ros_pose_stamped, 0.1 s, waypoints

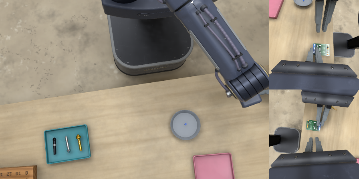R 508 145 52, -6 36 -93, 98 20 1, 9. L 523 220 22, 0 -56 -83, -100 1 0, 7. Camera 592 -191 777, -17 3 -99, 15 99 1
right_pose: {position: {x: 0.5079, y: 0.1454, z: 0.0519}, orientation: {x: -0.620, y: -0.762, z: -0.122, w: 0.142}}
right_gripper: {position: 0.0094}
left_pose: {position: {x: 0.5235, y: 0.2200, z: 0.0215}, orientation: {x: 0.673, y: -0.678, z: 0.208, w: 0.209}}
left_gripper: {position: 0.0065}

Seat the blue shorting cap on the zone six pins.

right_pose: {position: {x: 0.5363, y: 0.0875, z: 0.0476}, orientation: {x: -0.571, y: -0.821, z: -0.006, w: 0.004}}
right_gripper: {position: 0.0097}
left_pose: {position: {x: 0.5236, y: 0.2200, z: 0.0216}, orientation: {x: 0.676, y: -0.678, z: 0.205, w: 0.203}}
left_gripper: {position: 0.0000}
